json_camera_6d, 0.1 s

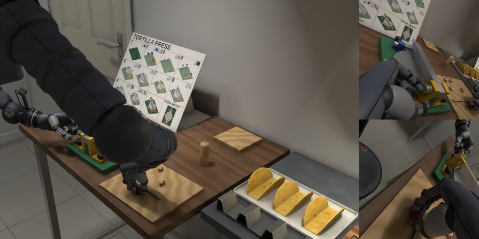R -115 193 1098, 11 79 60, -83 -26 49, 8, tips 15 34 125, 24 58 126, 7 57 126, -10 40 64, -21 39 58. L -340 46 1274, 67 58 -46, -70 32 -63, 9, tips 15 -29 124, 15 -64 126, 7 -43 74, -10 -40 66, -21 -39 60. Base. Camera 699, 0 -89 -46
{"right": {"position": [-0.115, 0.193, 1.098], "rotation": [-0.547, 0.551, -0.630, -0.830, -0.258, 0.495], "gripper": 0.008, "thumb": [0.015, 0.034, 0.125], "index": [0.024, 0.058, 0.126], "middle": [0.007, 0.057, 0.126], "ring": [-0.010, 0.040, 0.064], "little": [-0.021, 0.039, 0.058]}, "left": {"position": [-0.340, 0.046, 1.274], "rotation": [0.219, -0.749, -0.625, -0.705, 0.322, -0.632], "gripper": 0.009, "thumb": [0.015, -0.029, 0.124], "index": [0.015, -0.064, 0.126], "middle": [0.007, -0.043, 0.074], "ring": [-0.010, -0.040, 0.066], "little": [-0.021, -0.039, 0.060]}, "base": [0.000, 0.000, 0.000]}

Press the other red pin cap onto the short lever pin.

{"right": {"position": [-0.117, 0.179, 1.094], "rotation": [-0.547, 0.551, -0.630, -0.830, -0.258, 0.494], "gripper": 0.000, "thumb": [0.016, 0.046, 0.121], "index": [0.022, 0.052, 0.124], "middle": [0.006, 0.053, 0.124], "ring": [-0.010, 0.040, 0.061], "little": [-0.020, 0.040, 0.055]}, "left": {"position": [-0.340, 0.046, 1.274], "rotation": [0.219, -0.749, -0.625, -0.705, 0.322, -0.632], "gripper": 0.009, "thumb": [0.015, -0.030, 0.125], "index": [0.014, -0.065, 0.125], "middle": [0.007, -0.043, 0.074], "ring": [-0.010, -0.040, 0.066], "little": [-0.021, -0.040, 0.059]}, "base": [0.000, 0.000, 0.000]}
